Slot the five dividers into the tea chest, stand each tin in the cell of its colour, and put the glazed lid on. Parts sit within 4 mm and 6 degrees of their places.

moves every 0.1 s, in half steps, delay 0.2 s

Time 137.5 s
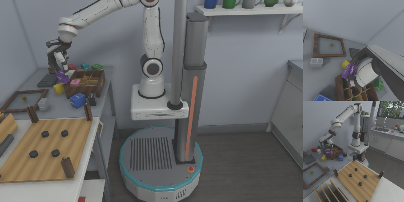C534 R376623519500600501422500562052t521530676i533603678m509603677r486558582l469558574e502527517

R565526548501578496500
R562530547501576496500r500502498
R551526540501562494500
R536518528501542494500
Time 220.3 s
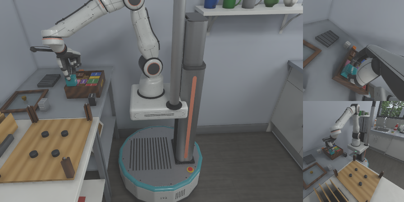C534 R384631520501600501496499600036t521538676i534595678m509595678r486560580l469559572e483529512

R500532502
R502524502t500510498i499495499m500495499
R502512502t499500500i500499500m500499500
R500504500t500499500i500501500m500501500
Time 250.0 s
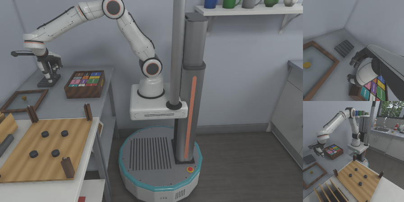C534 R350638522501600501479500598038t521537677i534596679m509596678r486557594l470556584e461538510

R390542441499486504500
R396534445499488504500
R418522456499488504500
R444516473499492504500
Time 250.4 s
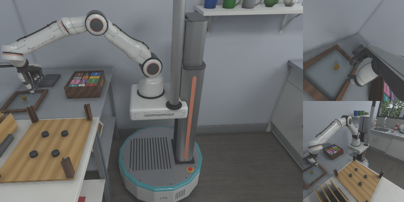C534 R329647511502600501470500595038t521537677i534596679m509596678r486557594l470555584e440555503

R472504489499496504500
R492500497
hold
hold
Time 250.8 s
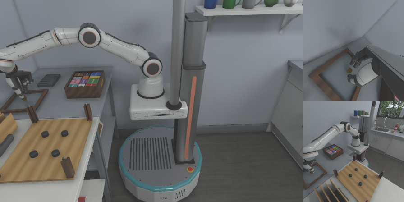C534 R315650504502600501465500594038t521537677i534596679m509596678r486557594l470555584e430568499

hold
hold
R501498504
R501496504
hold
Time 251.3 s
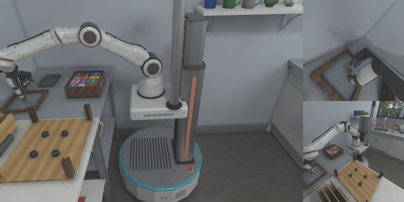C534 R315651504501600500465500593038t521537677i534596679m509596678r486557594l470555584e431567499

hold
hold
R502518502t500501500i500498500m499499500
R502536502t501506499i499495499m499497499r500500499l500500499
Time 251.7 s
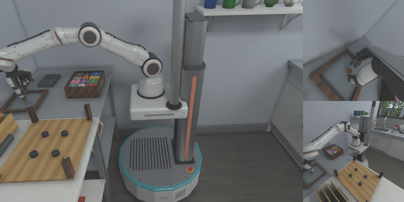C534 R315650504501600500465500594038t521537677i534596679m509596678r486557594l470555584e431567499

R502532502t500502500m500497500r499500500l500500501
R502512502t500506500i500492500m500493500l500500501
Rt500510500i500489500m500489500r500500501
Rt500511500i500490500m500488500
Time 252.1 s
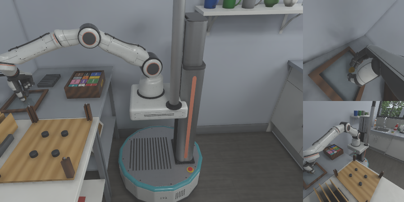C534 R315656504501600500465500594031t522540676i533592678m509593678r486557593l470555584e430569499

Rt500505500i500499500m500495500
Rt500504499i499496499m500498499r500500499l501500499
Rt501515495i498492497m500494496r500501496l501501497
Rt502520493i498488496m499491495r500500496l501501496
Rr500500496l501501496
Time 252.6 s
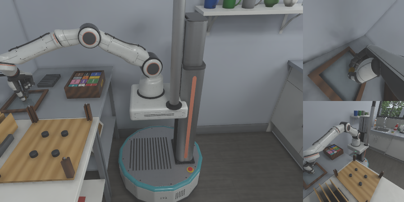C534 R315656504501600500465500594017t521547677i534585679m509585679r486557594l470555585e430569499

R502496502t502520493i498488496m499490496r500500496l501501496
R511486505r500500496
R522470511t502521493i498487496r500501496l500501497
R543440521t502524492i497486496m500490496r500501496l500501497
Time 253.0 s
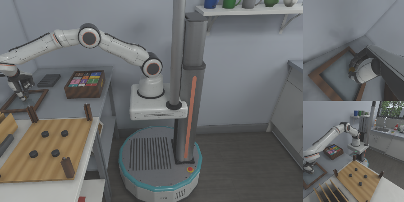C534 R315656504501600500465500594013t522549676i534584678m508583677r486557589l470557580e430569499

R564418528500502500500t503526491i497484495m500488495r499501496l500501497
R585412538t503528490i496484494r499501496l500501497
R600422544500502498500m500487494l500501497
R611442548500504498500r500502498
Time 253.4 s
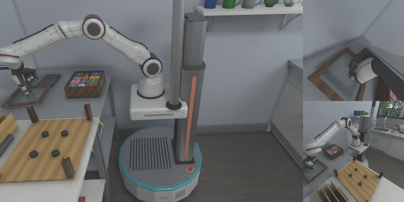C534 R324646508500600500465500594012t521549676i534583679m508583677r486558584l470558576e439556502

R617464550r500502498
R619482551501504496500
R619492551
R619496551500504498500
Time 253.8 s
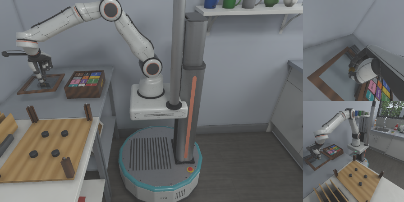C534 R347633517499600500466500594012t521549676i534583679m508583677r486560580l469559573e460538508

R621498551500504498500
R619498551501504496500
R615498550501504496500
R598500544
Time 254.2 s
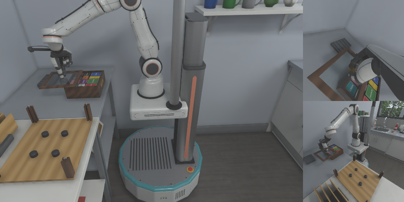C534 R372633528499600499468500595012t521549676i534583679m508583677r486560580l469559573e483529514

R583502536502502498500
R558502525
R534500516502502498500
R517498508
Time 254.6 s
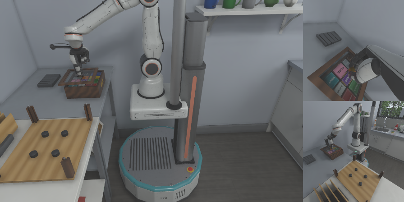C534 R392633537500600499470500595012t521549676i534583679m508583677r486560580l469559573e503527518

R506498503
hold
hold
hold
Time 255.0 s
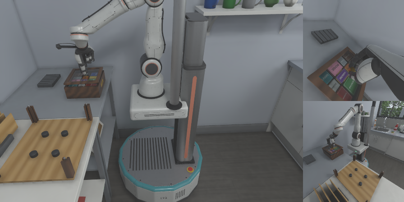C534 R399634539500600500471500596012t521549676i534583679m508583677r486560580l469559573e508527518

hold
hold
Rt504528490i496483494r499501499
R500498500
hold
